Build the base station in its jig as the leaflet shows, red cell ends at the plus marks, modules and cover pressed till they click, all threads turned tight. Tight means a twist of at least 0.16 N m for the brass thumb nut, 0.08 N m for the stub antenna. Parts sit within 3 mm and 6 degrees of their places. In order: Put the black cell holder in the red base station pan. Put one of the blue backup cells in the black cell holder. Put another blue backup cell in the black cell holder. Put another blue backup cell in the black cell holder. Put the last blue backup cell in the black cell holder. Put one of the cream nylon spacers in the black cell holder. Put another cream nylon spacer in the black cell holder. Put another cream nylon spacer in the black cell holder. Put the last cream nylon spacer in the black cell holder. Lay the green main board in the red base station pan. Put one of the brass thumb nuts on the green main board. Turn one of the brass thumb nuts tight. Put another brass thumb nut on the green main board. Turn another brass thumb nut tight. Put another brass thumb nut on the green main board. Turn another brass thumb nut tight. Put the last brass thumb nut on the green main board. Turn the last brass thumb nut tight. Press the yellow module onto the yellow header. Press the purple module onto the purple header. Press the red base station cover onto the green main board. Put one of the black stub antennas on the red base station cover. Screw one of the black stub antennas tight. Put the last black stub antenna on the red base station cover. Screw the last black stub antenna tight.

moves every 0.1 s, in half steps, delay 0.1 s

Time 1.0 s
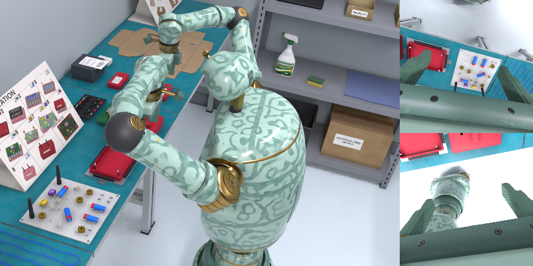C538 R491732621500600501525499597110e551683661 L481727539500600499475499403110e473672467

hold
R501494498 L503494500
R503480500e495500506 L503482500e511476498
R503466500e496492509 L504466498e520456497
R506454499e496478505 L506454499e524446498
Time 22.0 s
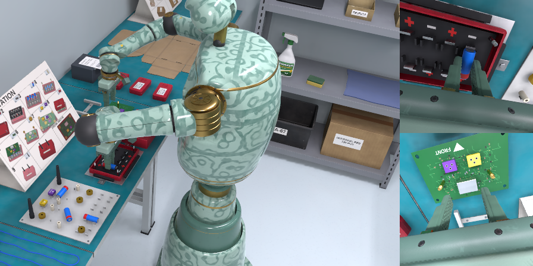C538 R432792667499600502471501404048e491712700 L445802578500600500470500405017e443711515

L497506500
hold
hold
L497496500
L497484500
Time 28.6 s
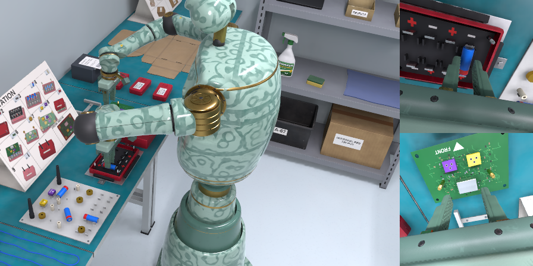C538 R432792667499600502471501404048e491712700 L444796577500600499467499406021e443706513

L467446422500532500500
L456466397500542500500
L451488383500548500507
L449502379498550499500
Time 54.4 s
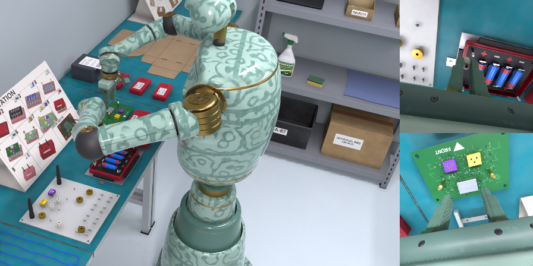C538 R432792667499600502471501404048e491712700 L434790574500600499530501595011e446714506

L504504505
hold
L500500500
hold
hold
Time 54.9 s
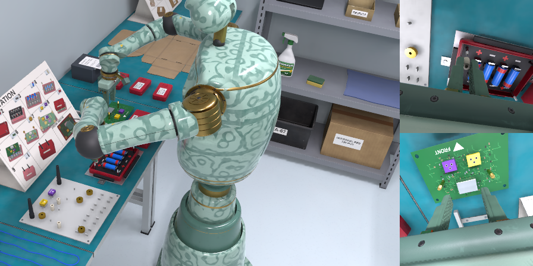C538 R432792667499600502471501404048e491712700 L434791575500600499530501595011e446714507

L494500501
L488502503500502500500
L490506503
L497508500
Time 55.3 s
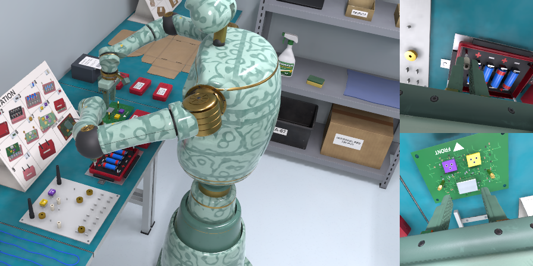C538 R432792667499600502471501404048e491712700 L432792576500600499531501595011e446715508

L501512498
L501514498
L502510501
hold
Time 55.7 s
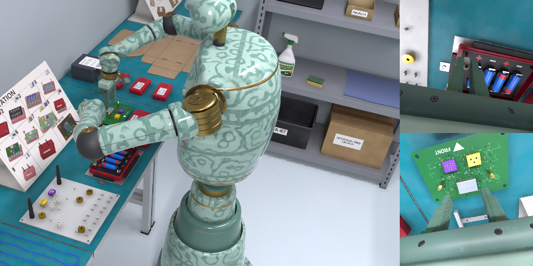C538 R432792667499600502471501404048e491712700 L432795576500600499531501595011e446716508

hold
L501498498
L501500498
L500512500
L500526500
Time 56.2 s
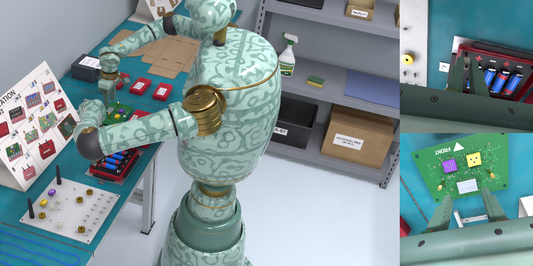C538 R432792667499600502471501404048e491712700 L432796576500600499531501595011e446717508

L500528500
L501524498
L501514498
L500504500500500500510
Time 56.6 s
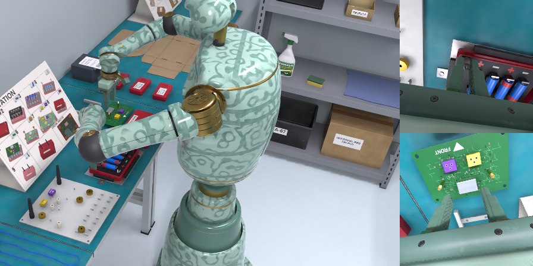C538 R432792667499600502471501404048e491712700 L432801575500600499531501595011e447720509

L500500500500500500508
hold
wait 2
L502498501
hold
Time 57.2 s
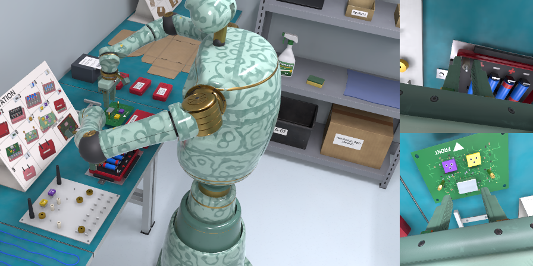C538 R432792667499600502471501404048e491712700 L432801576500600499531501595019e447720509

hold
hold
L501480498
L497458493
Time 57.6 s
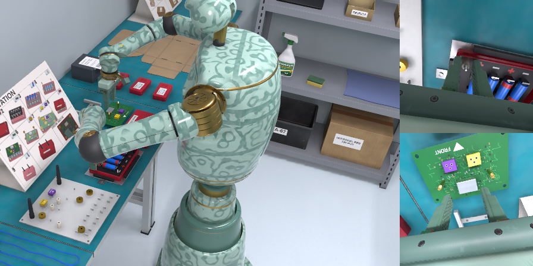C538 R432792667499600502471501404048e491712700 L432799576500600499531501595019e447720509

L487438473
L473430449
L457448420e508458434
L444476396500500500505e519474425
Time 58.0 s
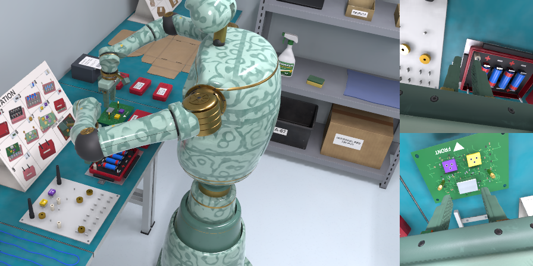C538 R432792667499600502471501404048e491712700 L426787565500600500531501595019e447711498

L441496386
L441504386
L448516398
L454528413
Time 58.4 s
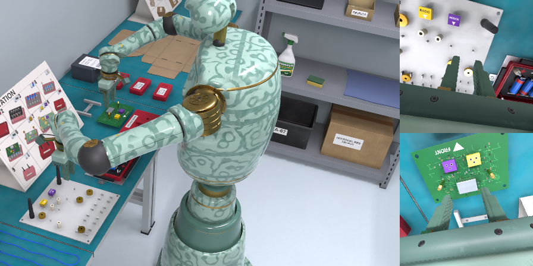C538 R432792667499600502471501404048e491712700 L414788541500600500531500595024e454710484

L471534445
L485534472
L496524492
L500512500
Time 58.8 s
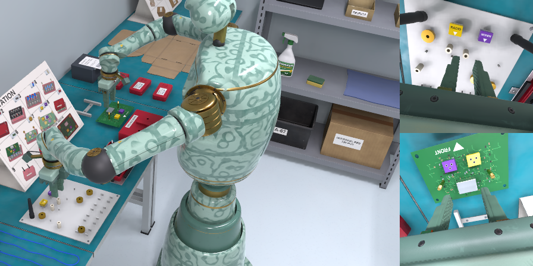C538 R432792667499600502471501404048e491712700 L410795533500600500531500595024e455713482

hold
hold
hold
L501514498
L501530498499498502500
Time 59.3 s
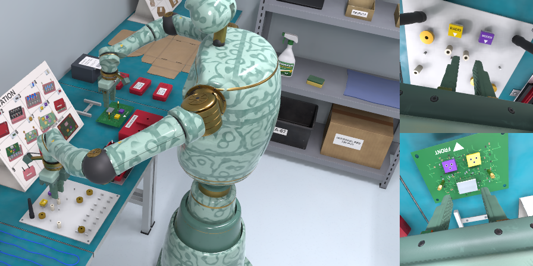C538 R432792667499600502471501404048e491712700 L410796533500600500531500595024e455714482

L500534500
L500528500500500500500
L502516501
hold
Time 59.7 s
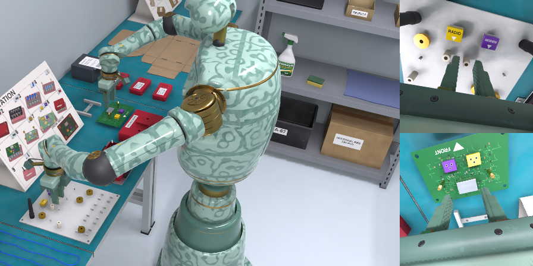C538 R432792667499600502471501404048e491712700 L410802533500600499530501595024e455718484

hold
L501498498500500500476
hold
hold
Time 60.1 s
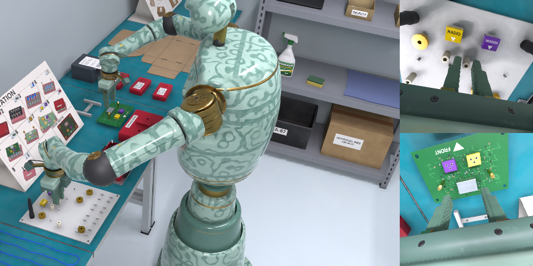C538 R432792667499600502471501404048e491712700 L410803532500600499530501595011e455718484

hold
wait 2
L505486504
L513472509
L534464525
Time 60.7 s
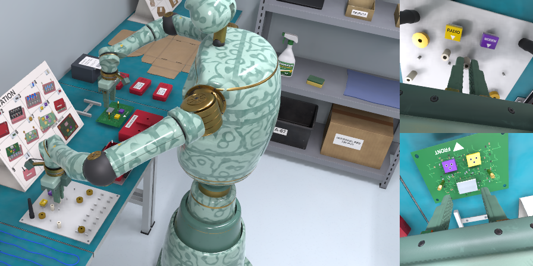C538 R432792667499600502471501404048e491712700 L411800533500600499530501595011e456716483

L556464543e496478495
L573468555e492478501
L584472565
L588478566
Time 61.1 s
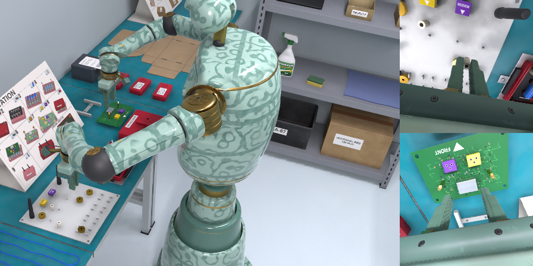C538 R432792667499600502471501404048e491712700 L423793543499600499530501595011e455713482

L591480568
L586482565
L580486563
L577492558
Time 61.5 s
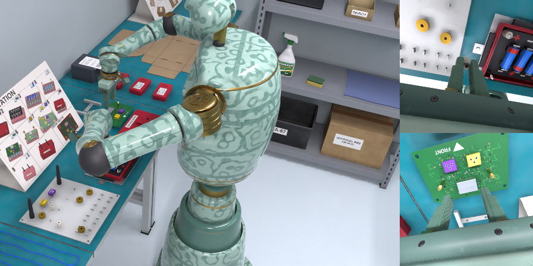C538 R432792667499600502471501404048e491712700 L445789559499600499530501595011e450712490

L567498551
L549506538
L531512522
L515512511
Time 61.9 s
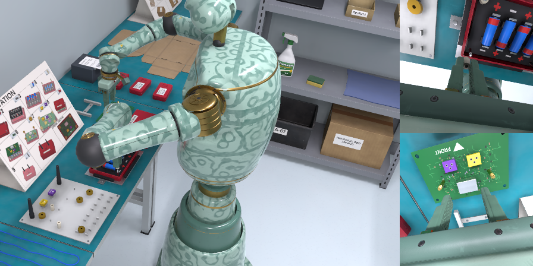C538 R432792667499600502471501404048e491712700 L455790568500600499530501595011e448714499

L505508504
L500502500
hold
hold
L493500503
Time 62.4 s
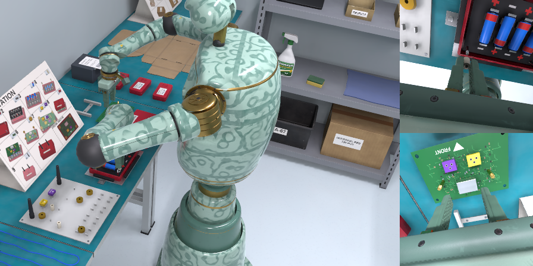C538 R432792667499600502471501404048e491712700 L456791568500600499530501595011e448715499

L488502503
L490506503
L497508500
L500512500
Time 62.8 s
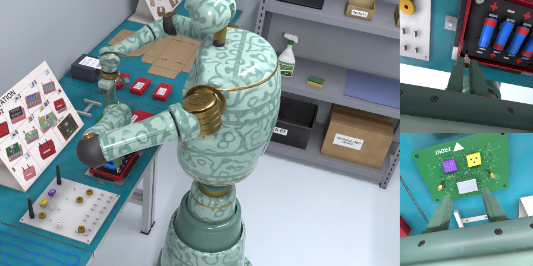C538 R432792667499600502471501404048e491712700 L454792569500600499530501595011e448716500

L501514498
L501510498
hold
hold
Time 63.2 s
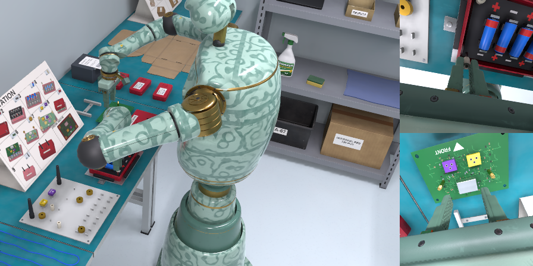C538 R432792667499600502471501404048e491712700 L454794569500600499531501595011e448717500

hold
L500512500
L500526500
L500530500
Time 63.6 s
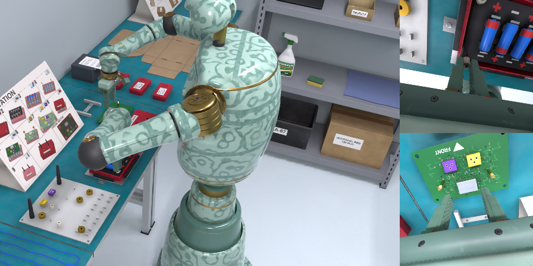C538 R432792667499600502471501404048e491712700 L454797569500600499530501595011e448718500

L500524500
L501514498
L501504498500500500510
L500498500500500500507
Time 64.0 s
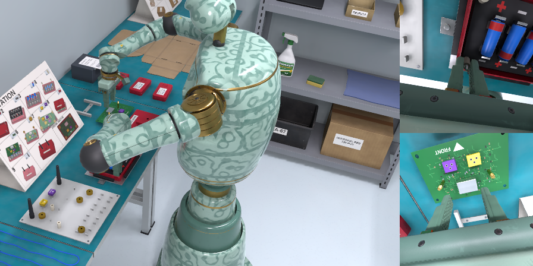C538 R432792667499600502471501404048e491712700 L454801569500600499530501595013e449721500

L500498500
hold
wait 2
L500484500
L498464499
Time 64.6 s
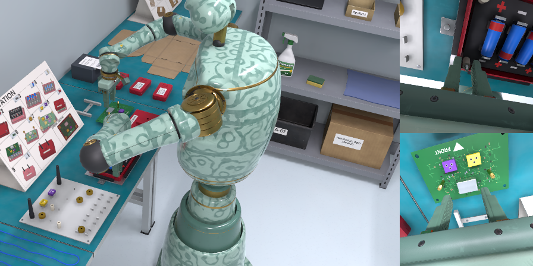C538 R432792667499600502471501404048e491712700 L454801569500600499530501595018e449721500

L489444487
L471432472
L448442453
L429462434
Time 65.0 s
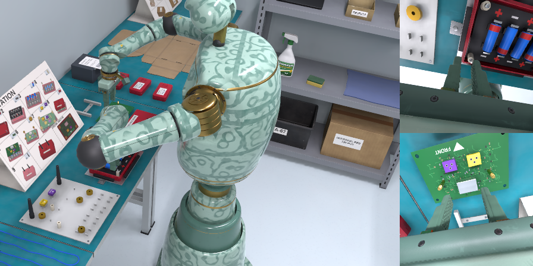C538 R432792667499600502471501404048e491712700 L451790566500600499530501595018e448714496

L417482423
L416496422500500500506
L417506423
L419514424
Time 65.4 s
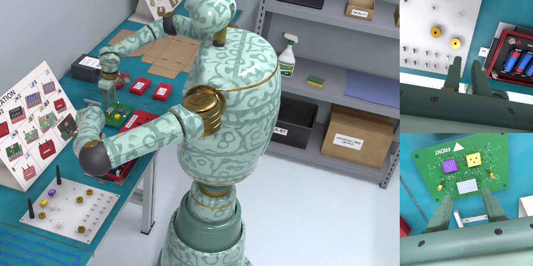C538 R432792667499600502471501404048e491712700 L433785550500600500530500595018e453709483

L422516427
L426518432499500502500
L432522436
L444524447
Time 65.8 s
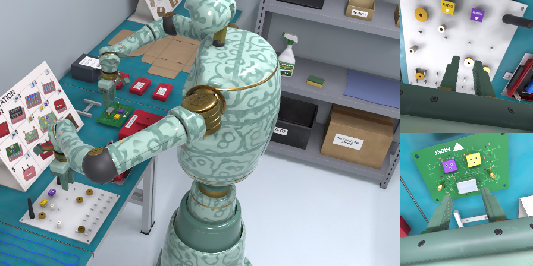C538 R432792667499600502471501404048e491712700 L414789532501600499530500595024e457710478

L460524464
L478524479
L490518493
L498510499
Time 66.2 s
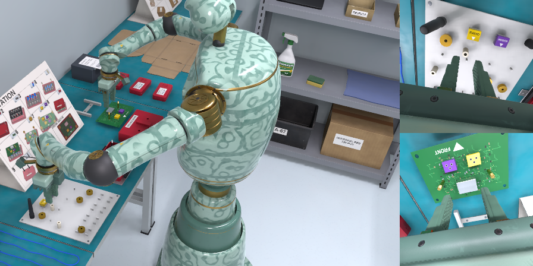C538 R432792667499600502471501404048e491712700 L406794525500600499530500595024e457713480

hold
L502500501
hold
hold
L502516501
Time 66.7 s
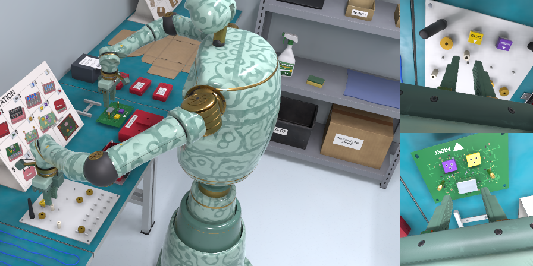C538 R432792667499600502471501404048e491712700 L406795525500600499530501595024e457713480

L502532501
L500534500
L501528498
L502514501
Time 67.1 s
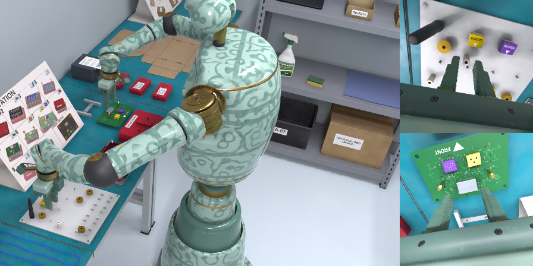C538 R432792667499600502471501404048e491712700 L406801525500600499530501595024e457717482

hold
hold
L501498498500500500476
hold
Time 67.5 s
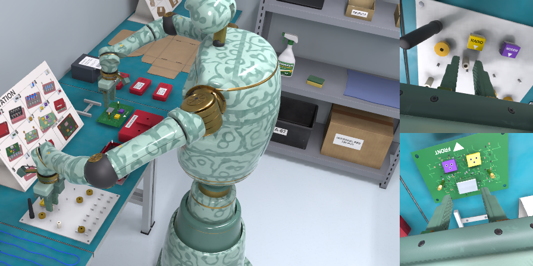C538 R432792667499600502471501404048e491712700 L406803525500600499531501595024e457717482

hold
L500500500
hold
hold
L504482505
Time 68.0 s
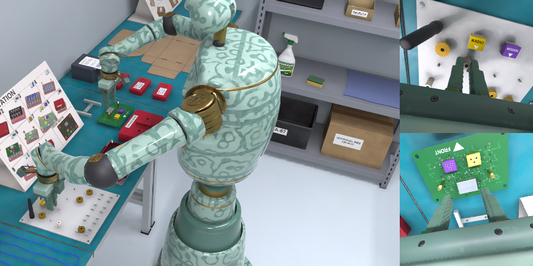C538 R432792667499600502471501404048e491712700 L406803525500600499531501595011e457717482

L507466515
L521460542e490476503
L536460573e483478517
L545468594e477486532
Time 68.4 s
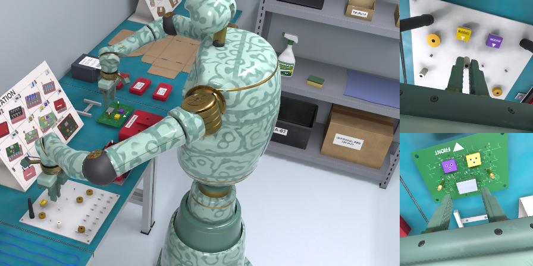C538 R432792667499600502471501404048e491712700 L411795534499600499530501595011e455713483

L550476608
L551484611
L554488610
L555488611
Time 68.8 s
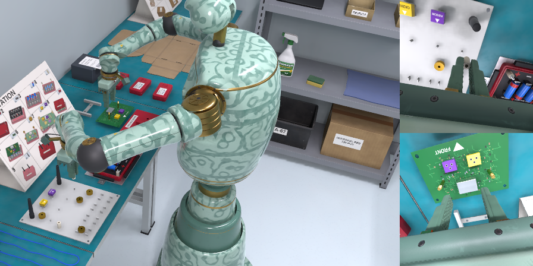C538 R432792667499600502471502404048e491712700 L420791555500600499530501595011e450712491

L553488612
L553488615
L553490612
L552492606
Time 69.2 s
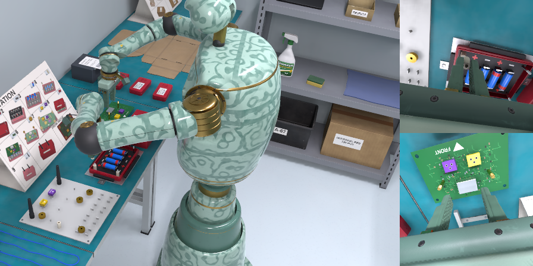C538 R432792667499600502471501404048e491712700 L433788584500600499530501595011e444713515

L549494599
L545498594
L539504582
L528510560
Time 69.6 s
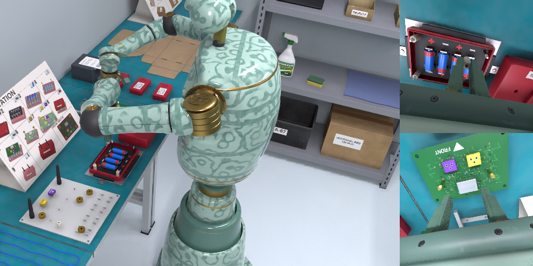C538 R432792667499600502471501404048e491712700 L443788604500600498530502595011e445714535

L518514537
L508512516
L504508505
hold
